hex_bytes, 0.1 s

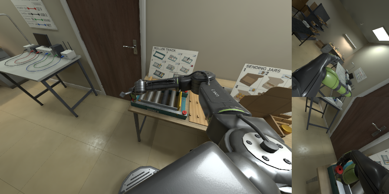R -91 545 484, -1 100 1, -46 -1 89, 24, tips 14 27 125, 24 65 125, 6 66 126, -10 43 56, -22 42 51. L -463 2 96, -30 -3 95, 95 2 30, 96, tips 15 12 123, 21 -106 124, 4 -106 125, -13 -107 122, -28 -104 102. Base. Head -26 47. Camera 623, 0 73 68, 100 0 0

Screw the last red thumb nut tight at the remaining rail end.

800800800800800800ABA7FF7DF7FF8038227FE7FF824801800800800800800800800800800800800800000800800800800800800800800800800800800800800800800800800800800
